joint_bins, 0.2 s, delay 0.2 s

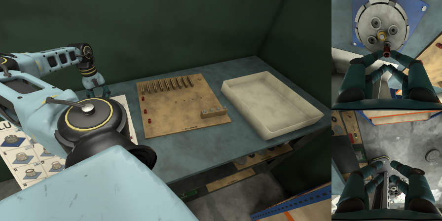R joints 93 64 -82 113 -85 99 -23, 434 -259 274, 0 0 -100, -30 -96 0, 15, tips 19 -16 131, 19 15 131, -19 16 131, -19 -16 131. L joints 84 128 -104 83 -77 78 -42, 109 661 129, 1 -17 -99, 99 11 0, 10, tips 19 13 130, 19 -13 131, -19 -3 131, -19 7 130. Torso joints 742. Base. Head 58 49. Camera 92 68 640, 34 56 -75, 85 -52 0

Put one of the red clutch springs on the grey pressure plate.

128 128 128 128 128 128 128 34 128 128 128 128 128 128 128 128 128 128 128 128 128 128 127 128 128 127 128 0 128 128 129 128 129 128 128 128 128 128 128 128 128 128 128 128 128 128
